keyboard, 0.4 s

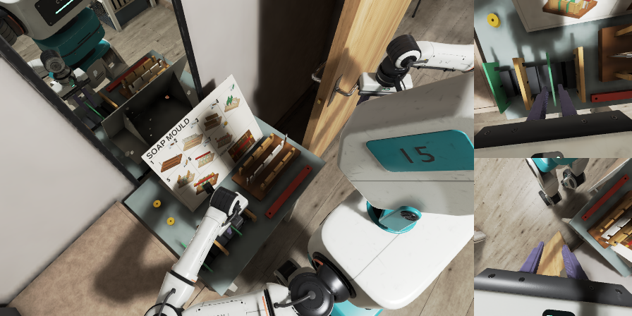R 377 771 543, 0 100 0, -99 0 11, 48. L -68 949 232, 0 100 -1, 66 0 76, 26. Base. Camera 1856, -5 89 46, 100 5 0

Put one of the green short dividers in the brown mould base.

L> f17
